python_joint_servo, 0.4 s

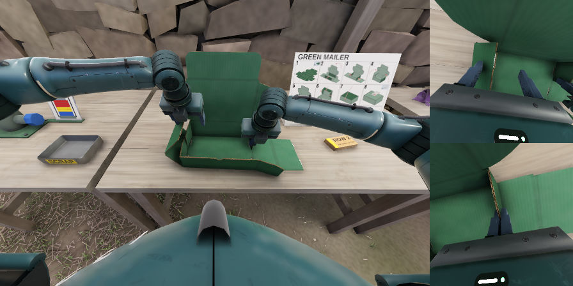R joints 80 40 -83 111 65 -87 73, 483 -144 826, 32 -2 -95, -5 -100 0, 2. L joints 102 32 -96 106 78 -78 70, 507 83 905, 40 -6 -92, -10 -99 2, 78. Torso joints 277. Base. Head 0 46. Camera 110 0 1206, 70 0 -72, -1 -100 0
right.servo_j([1.395, 0.707, -1.453, 1.938, 1.136, -1.526, 1.272])
right.gripper.move(0.002)
left.servo_j([1.777, 0.557, -1.678, 1.846, 1.359, -1.357, 1.228])
left.gripper.move(0.078)
torso.move(0.277)
base.move(0.000, 0.000, 0.000)
head.move(-0.006, 0.799)

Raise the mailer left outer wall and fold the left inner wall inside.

right.servo_j([1.393, 0.706, -1.455, 1.935, 1.139, -1.524, 1.267])
right.gripper.move(0.000)
left.servo_j([1.741, 0.524, -1.713, 1.831, 1.327, -1.375, 1.245])
head.move(-0.008, 0.799)
